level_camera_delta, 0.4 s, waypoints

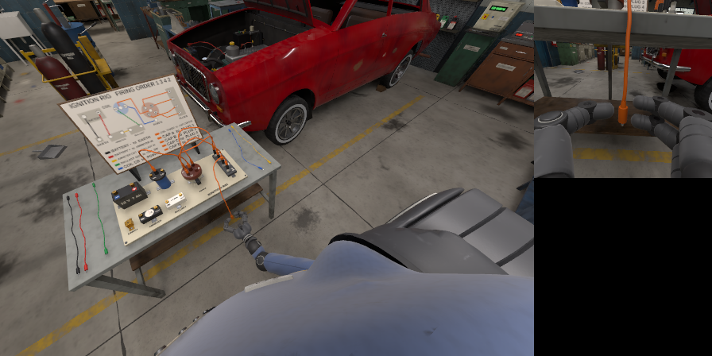R -225 1038 501, -60 16 78, 79 1 61, 26, tips 0 -25 159, 15 24 160, -15 23 160. Base. Camera 1722, 0 79 61, 100 0 0

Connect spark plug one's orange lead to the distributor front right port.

R496501504500500500501t500500500i500501500m500500500 B500500500
